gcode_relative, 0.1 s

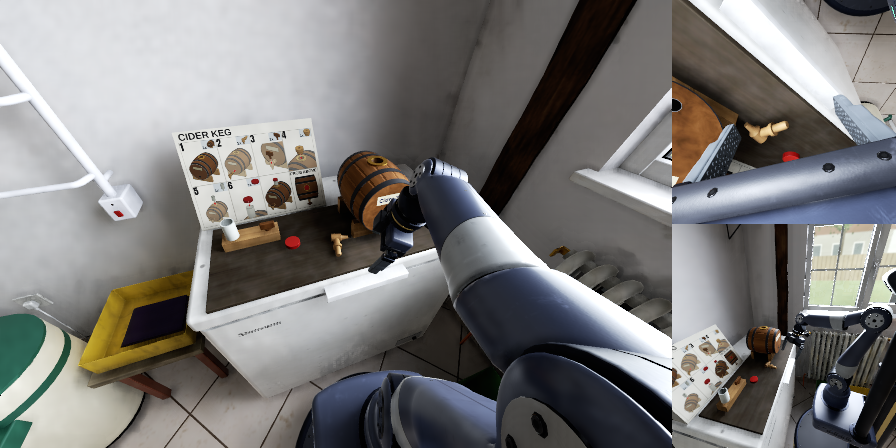R 363 -16 102, 26 26 -93, -93 34 -17, 103. Base. Head -10 42. Camera 22 139 505, 73 -12 -67, -17 -99 0

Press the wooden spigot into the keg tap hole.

G91 G1 X5.3 Y9.1 Z-1.2 A-1.9 B0.8 C1.3 S103.0
